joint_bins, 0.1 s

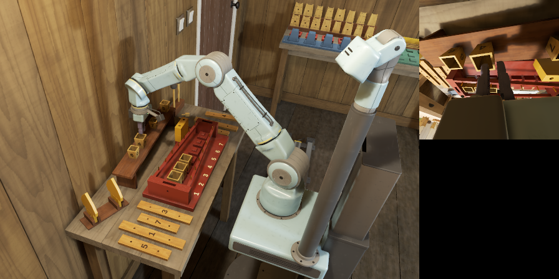R joints 11 44 8 79 -20 69 -33, 654 -54 162, -1 8 -100, 16 -98 -8, 13. Torso joints 517. Base. Camera 59 870 979, 24 -75 -62, -94 -35 5

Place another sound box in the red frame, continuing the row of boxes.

128 130 128 128 129 125 129 46 128 128 128 128
